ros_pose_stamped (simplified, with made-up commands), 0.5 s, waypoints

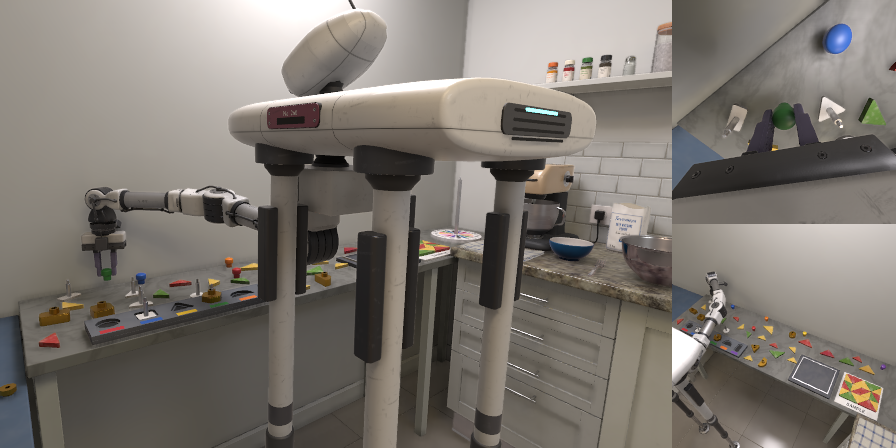R 848 323 929, 0 1 -100, -36 -93 -1, 28. Base. Camera -514 539 1320, 76 -62 -19, -63 -78 2
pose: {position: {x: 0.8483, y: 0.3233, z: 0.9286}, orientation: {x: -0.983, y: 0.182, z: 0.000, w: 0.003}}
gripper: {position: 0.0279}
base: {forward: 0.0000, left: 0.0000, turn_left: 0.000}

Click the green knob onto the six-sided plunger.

pose: {position: {x: 0.7243, y: 0.2330, z: 0.9628}, orientation: {x: -0.983, y: 0.182, z: 0.001, w: 0.003}}
gripper: {position: 0.0000}
base: {forward: -0.0002, left: -0.0001, turn_left: 0.000}
